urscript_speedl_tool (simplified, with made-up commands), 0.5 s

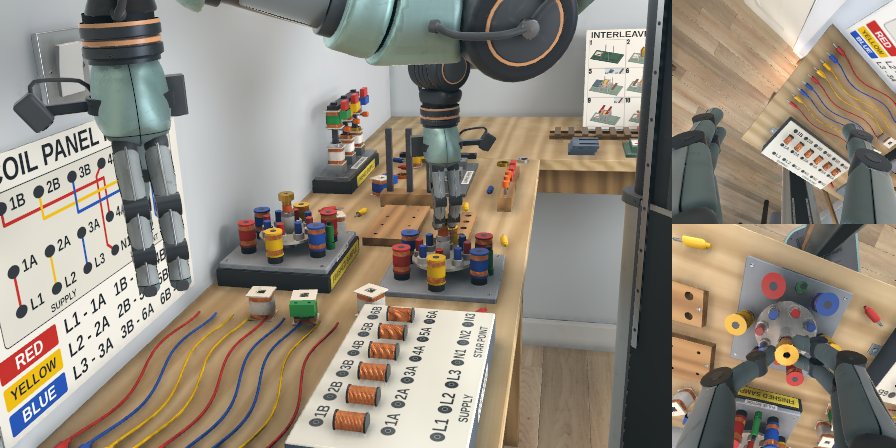R 147 385 1133, 1 100 0, 8 0 -100, 14, tips 0 -15 144, 12 16 146, -12 16 146. L -163 207 581, 0 100 0, -34 0 94, 126, tips 0 75 145, 12 -74 147, -12 -74 147. Base. Camera 1288, -2 32 95, 100 5 0

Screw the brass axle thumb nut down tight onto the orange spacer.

right: speedl(in_tool([0.002, 0.002, 0.001, 0.01, 0.00, 1.87]), a=5)
right: rq_move(254)
right: set_thumb([0.000, 0.000, 0.000])
right: set_index([0.000, 0.000, 0.000])
right: set_middle([0.000, 0.000, 0.000])
left: speedl(in_tool([0.000, 0.000, 0.000, 0.00, 0.00, 0.00]), a=5)
left: rq_move(0)
left: set_thumb([0.000, 0.000, 0.000])
left: set_index([0.000, 0.000, 0.000])
left: set_middle([0.000, 0.000, 0.000])
set_base([0.000, 0.000, 0.000])
